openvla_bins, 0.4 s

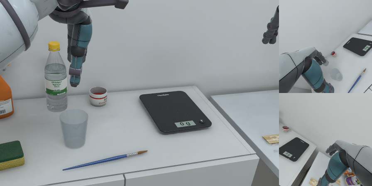R 385 -121 903, -7 87 49, -28 -48 83, 119, tips 21 -14 152, 30 130 154, 6 130 155. L -139 -61 756, -13 86 49, 9 51 -86, 91, tips 22 -2 153, 30 -113 155, 6 -114 154. Camera 579, 7 -87 -48

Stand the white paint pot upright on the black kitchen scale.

128 128 128 128 128 128 255 128 128 128 128 128 128 128 128 128 137 121 202 130 167 169 173 128 122 128 128 130 128 128 131 128
